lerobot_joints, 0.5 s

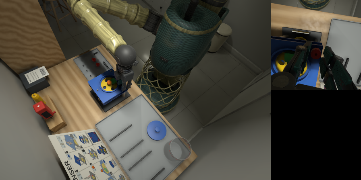R joints 123 38 79 117 117 88 -80, 583 -52 164, 0 0 -100, 41 91 0, 31. Torso joints 473. Camera 916 192 879, -42 -22 -88, -60 80 9
{"j1.pos": 122.7, "j2.pos": 37.6, "j3.pos": 79.4, "j4.pos": 117.0, "j5.pos": 117.5, "j6.pos": 87.6, "j7.pos": -79.7, "grip.pos": 28, "t1.pos": 472.7}

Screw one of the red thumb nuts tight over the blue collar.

{"j1.pos": 123.1, "j2.pos": 37.5, "j3.pos": 79.0, "j4.pos": 117.1, "j5.pos": 117.7, "j6.pos": 87.1, "j7.pos": -77.6, "grip.pos": 11, "t1.pos": 472.3}
